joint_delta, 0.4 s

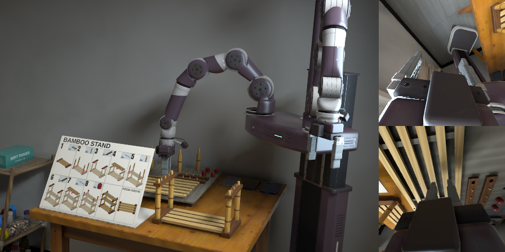R joints 37 44 51 65 6 21 -2, 377 -420 89, 2 3 -100, -66 -75 -4, 27. L joints 51 1 13 144 0 22 -51, 194 353 332, 1 1 -100, 1 -100 -1, 94. Torso joints 845. Base. Camera 1201 1410 695, -44 -87 -19, -89 44 5

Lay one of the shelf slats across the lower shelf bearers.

R512519492488483500534500 L499500500500498500502500 B500500500
